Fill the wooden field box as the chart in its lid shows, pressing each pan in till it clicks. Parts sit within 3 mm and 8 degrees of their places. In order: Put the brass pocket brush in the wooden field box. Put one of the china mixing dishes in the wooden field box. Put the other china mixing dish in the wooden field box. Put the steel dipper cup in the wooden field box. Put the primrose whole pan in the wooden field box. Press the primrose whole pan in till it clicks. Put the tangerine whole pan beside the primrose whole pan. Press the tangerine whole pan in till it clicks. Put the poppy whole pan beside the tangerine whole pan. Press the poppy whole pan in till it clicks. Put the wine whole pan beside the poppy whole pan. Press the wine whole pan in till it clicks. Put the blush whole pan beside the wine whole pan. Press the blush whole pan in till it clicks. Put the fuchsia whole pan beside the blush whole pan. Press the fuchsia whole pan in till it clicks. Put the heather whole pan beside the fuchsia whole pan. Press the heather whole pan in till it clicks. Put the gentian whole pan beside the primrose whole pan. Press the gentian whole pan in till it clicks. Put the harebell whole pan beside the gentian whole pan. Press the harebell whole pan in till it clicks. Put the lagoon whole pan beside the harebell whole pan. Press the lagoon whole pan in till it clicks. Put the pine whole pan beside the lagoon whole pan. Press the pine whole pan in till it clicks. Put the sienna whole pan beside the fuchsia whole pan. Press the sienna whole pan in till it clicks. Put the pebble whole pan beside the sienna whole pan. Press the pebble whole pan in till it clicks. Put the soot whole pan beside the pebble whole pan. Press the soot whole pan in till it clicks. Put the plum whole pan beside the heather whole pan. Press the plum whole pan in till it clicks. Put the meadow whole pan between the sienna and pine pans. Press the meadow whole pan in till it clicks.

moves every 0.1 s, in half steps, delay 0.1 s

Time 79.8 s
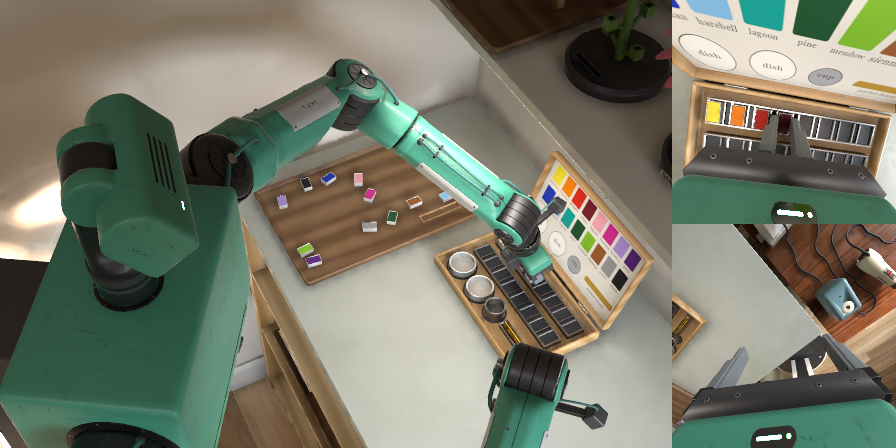C551 R555824400500600500488500401110e516787318 L585876519528595513542500409018e496776544

hold
hold
hold
L498492498
L498482498
L501478496499500504500
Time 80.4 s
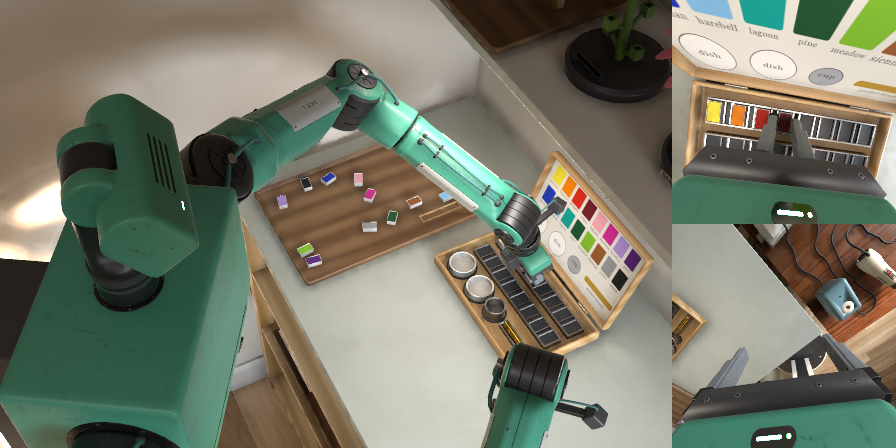C551 R555824400500600500488500401110e516787318 L585875519528595513542500409022e496776545

L502486492493500513500
L504496491490500520500e529502479
L506500489489500522500e536504473
L504500489491500525500
L502498488491500525500
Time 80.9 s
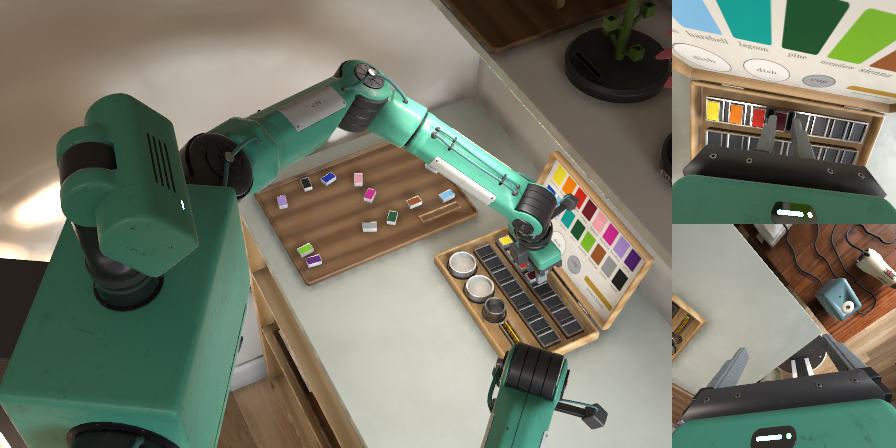C551 R555824400500600500488500401110e516787318 L586873517513599506543500410022e502776540

L502500490492500519500
L500504492494500511500
L499518496497500505500
L498542500
L496552499
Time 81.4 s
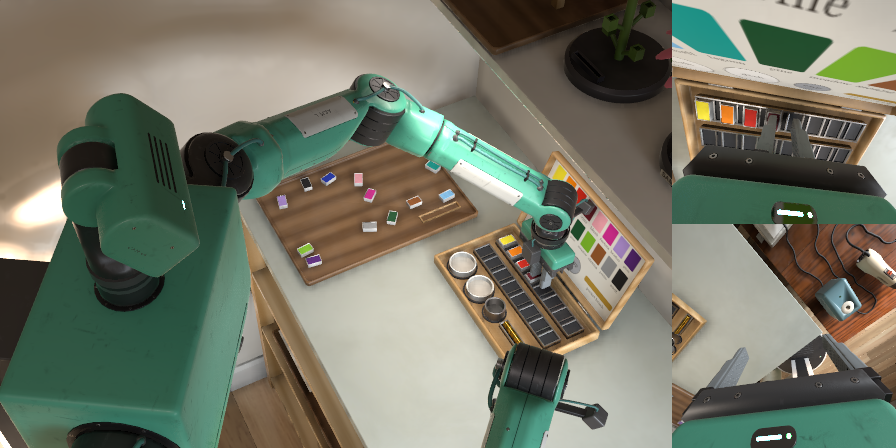C551 R555824400500600500488500401110e516787318 L587875515500600500543500410022e506779535

L496552499
hold
L496552499
hold
L496532499
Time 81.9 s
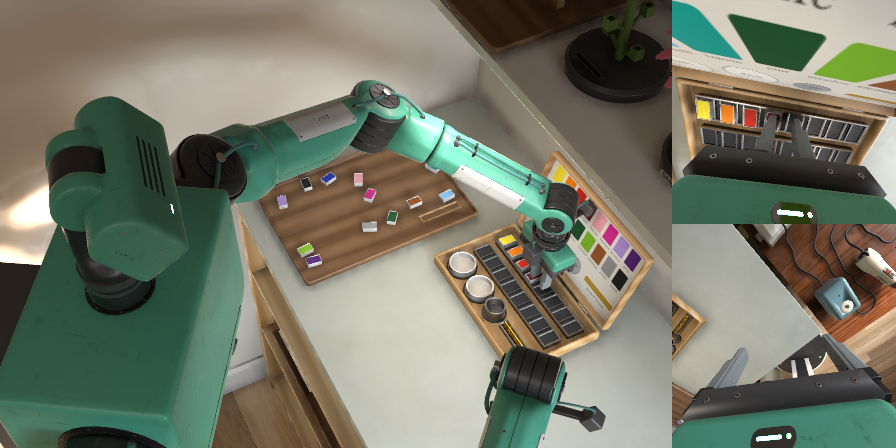C551 R554824400500600501488501401110e516787318 L587875515499600503543503410023e508780533

L496496499
L493472503
L486460509496496497500
L470464514498492498500
L459480522498488498500
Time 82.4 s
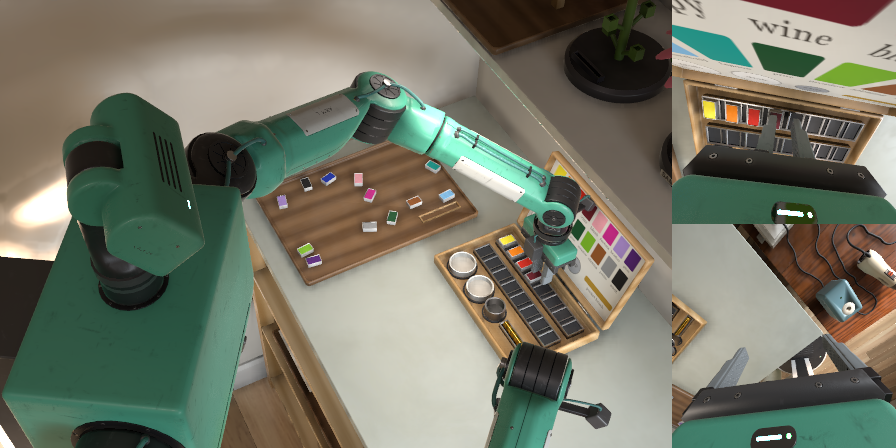C551 R556824401499600500488500401110e516787318 L586870517499600501544501410022e503776540

L452494535498484498500
L445500548500480500500e460480535
L433500557500476500500e455472540
L419498567500470500500
L407498573500466500500
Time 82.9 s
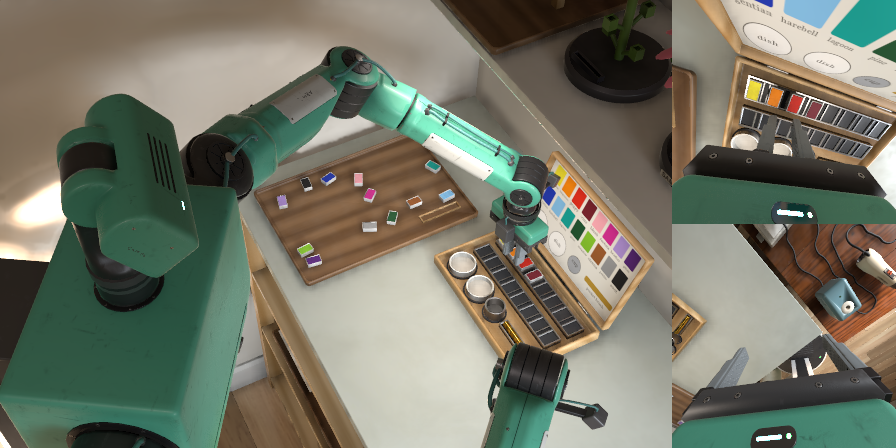C551 R555824400500600500488500401110e516787318 L570869529500600500560500420022e489768551

L404498576500466500500
L404498578500466500500
L404498578498466502500
L404500578498466502500
L404500578500464500500
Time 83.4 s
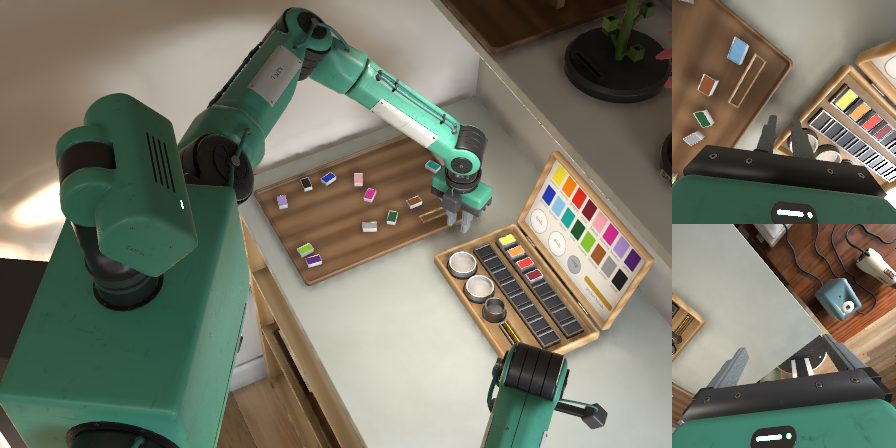C551 R555824400500600500488500401110e516787317 L545869551500600500583500444022e470756561

L402498580500464500500
L402498580500464500500
L402500578500466502500
L404500576500466502500
L409498575500466500500
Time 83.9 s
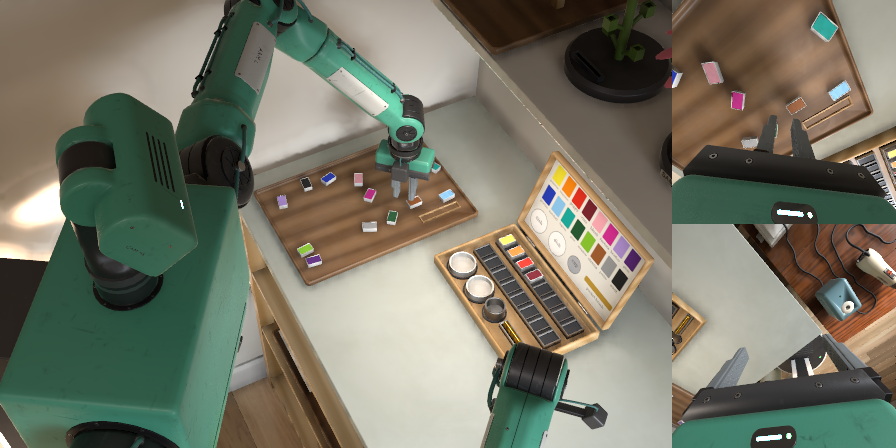C551 R555824400500600500488500401110e516787317 L518869573500600500597500474022e458742564

L416498568500470500500
L429502555500476500500
L449510540500482500500
L469514522500490500500
L486514507
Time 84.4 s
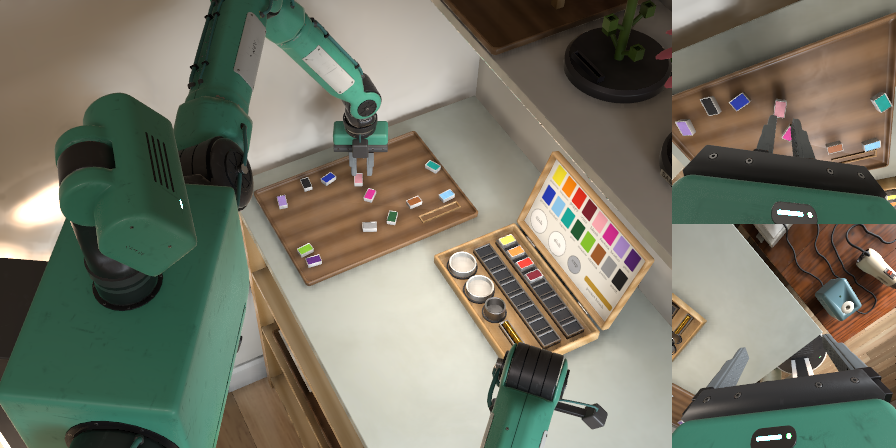C551 R555824400500600500488500401110e516787317 L500871588500600500600500498022e456738564

L496510499
hold
L498498498
hold
hold
L500510500500496500507
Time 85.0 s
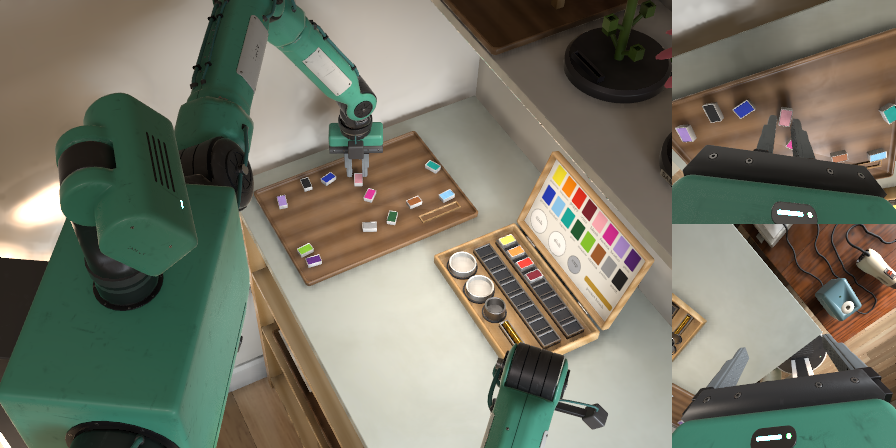C551 R555824400500600500488500401110e516787317 L499873589500600500600500498022e456739564

L500520502
L500522502
L498518500502498500500
L496510497
hold
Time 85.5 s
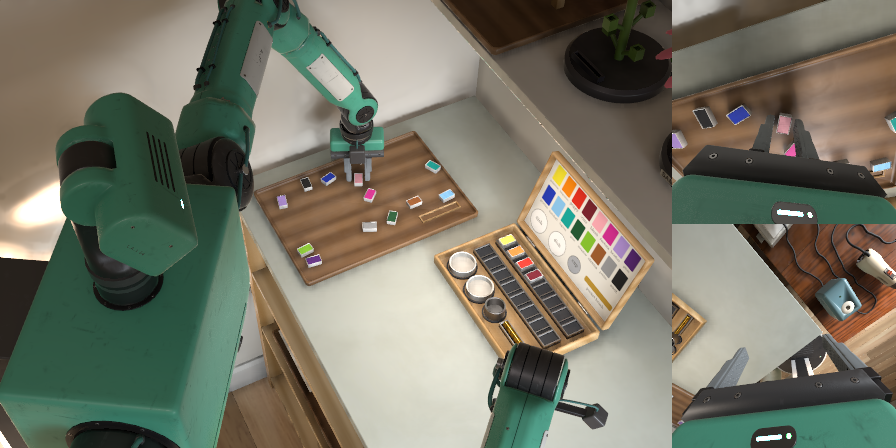C551 R555824400500600500488500401110e516787317 L499878589500600500600500501029e458743564

hold
hold
L498498498500500500471
hold
hold
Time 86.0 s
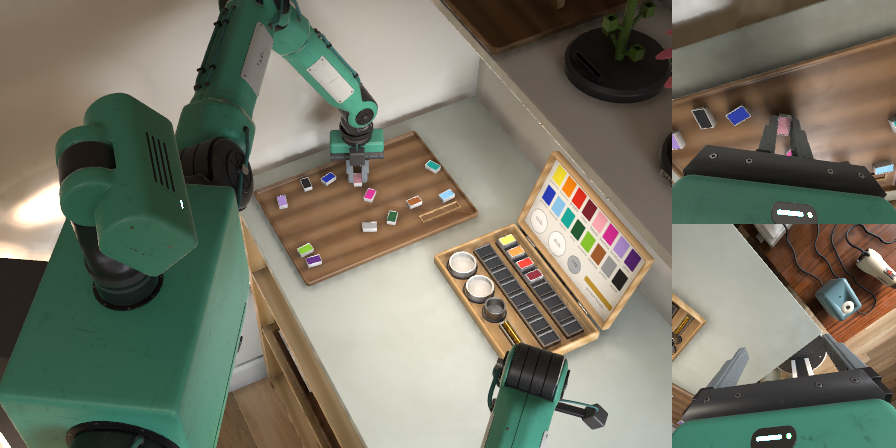C551 R555824400500600500488500401110e516787317 L499878589499600500600501501018e458743564

hold
L498494498
L498482500
L501466496500502500500
L513456484500506500500
L531456468500512500500
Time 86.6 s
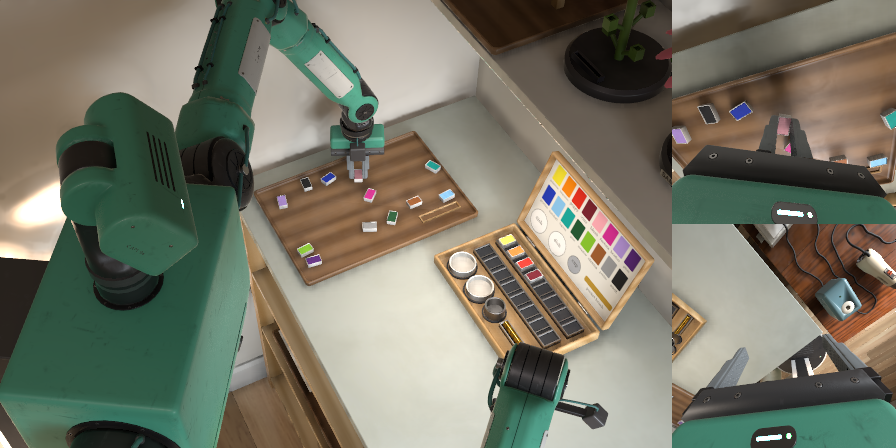C551 R555824400500600500488500401110e516787317 L501872588499600500600501499018e456739564

L556470448500520500500
L576488432500528498500
L586498422500532498500
L593496415500534500500
L596496412500536500500
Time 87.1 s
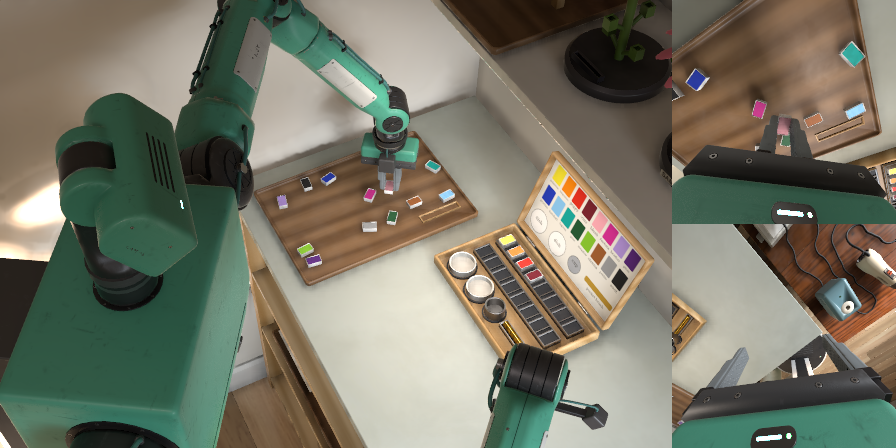C551 R555824400500600500488500401110e516787317 L522869570499600500596501473018e460744564

L594496413500536498500
L594496413500536498500e554554485
L594496413500536498500e564558479
L596494414500536498500e569556474
L590498413500534500500e570558468
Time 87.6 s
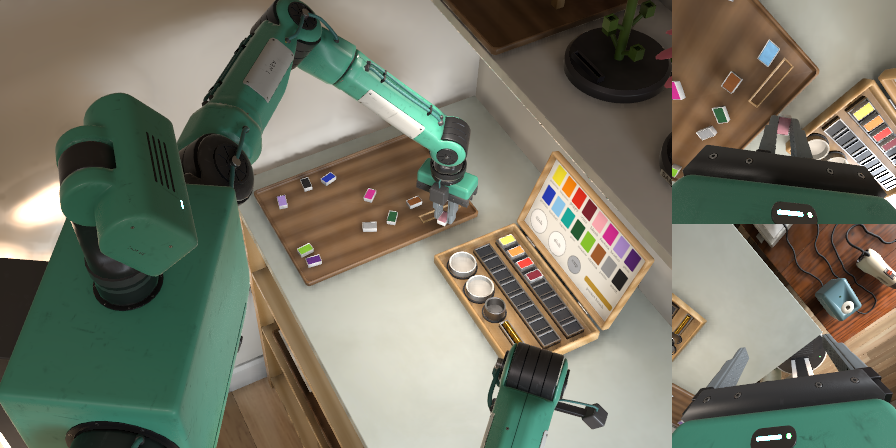C551 R555824400500600500488500401110e516787317 L548869547500600500582500442018e474758559

L594496413500534498500
L594498413500536498500
L594496413500536500500
L592496413502534500500
L586496420500532498500
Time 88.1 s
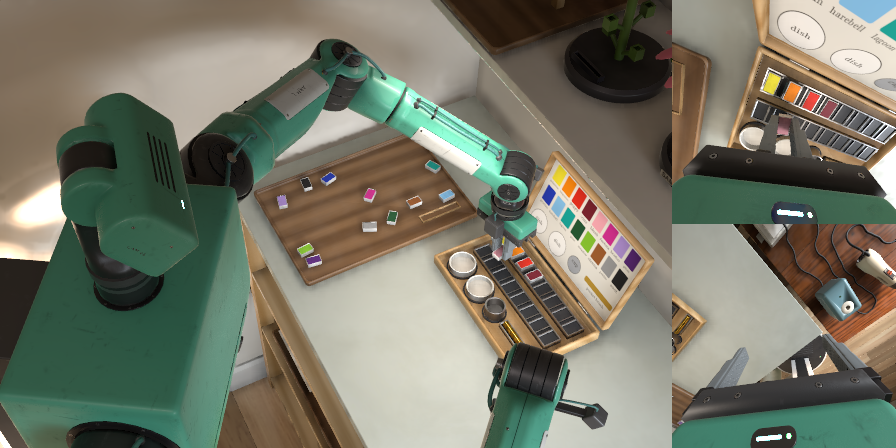C551 R555824400500600500488500401110e516787318 L574869524499600500558500419018e494772547

L576496430500528498500
L554504448500522498500e558520449
L534512462500514498500
L518512481500506498500
L503510495500502500500
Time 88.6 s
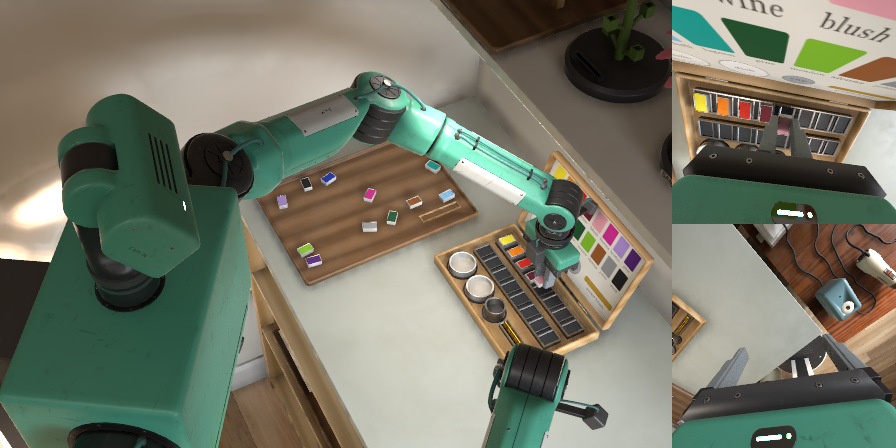C551 R555824400500600500488500401110e516787318 L589871511500600500543500410018e507778535

hold
L496500499
hold
hold
L498504498
L498512498
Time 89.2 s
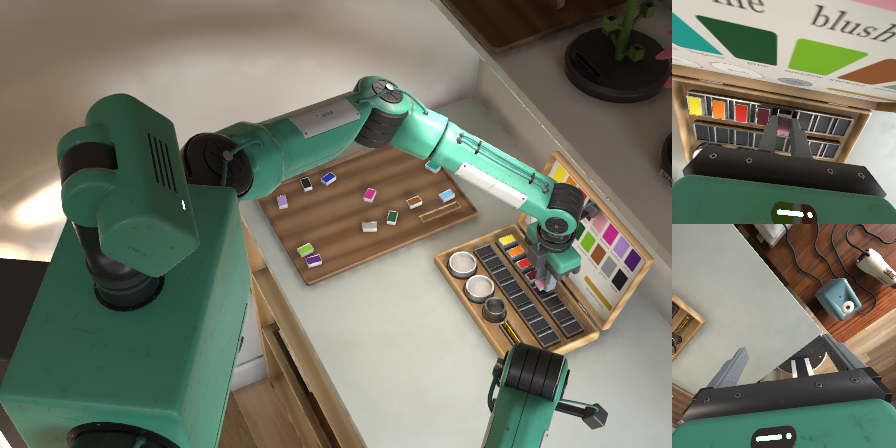C551 R555824400500600500488500401110e516787318 L589873512500600500543500410018e507778535

L496512497
L496510499
L498508500
L498504498
hold
